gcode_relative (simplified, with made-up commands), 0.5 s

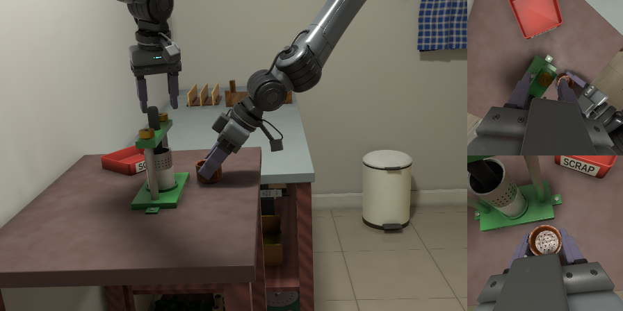R 308 -191 883, 64 -3 -76, -4 -100 0, 54. L 400 -197 1027, 7 -19 -98, -94 -35 0, 53. Base. Camera 197 819 1231, 5 -95 -31, -100 -3 -7

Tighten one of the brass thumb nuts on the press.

T1 G91 G1 X0.0 Y0.2 Z-0.1 A0.0 B0.0 C0.0 S48.4
T2 G91 G1 X0.1 Y-1.7 Z-19.1 A1.2 B0.6 C-0.2 S52.7
